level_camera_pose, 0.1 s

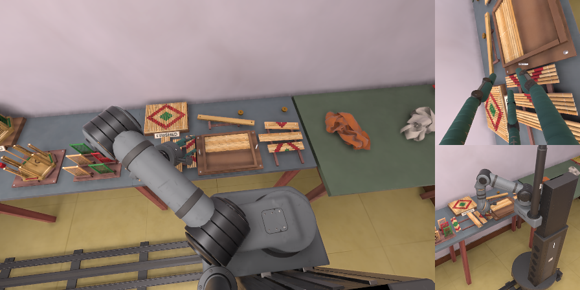R -125 777 434, 37 66 66, 53 43 -73, 55. Base. Head -6 61. Camera 871, 0 87 49, 100 0 0
R469694359537566566553543427055 B500500500 E500500

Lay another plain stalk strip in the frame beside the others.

R462694358527566570564542436055
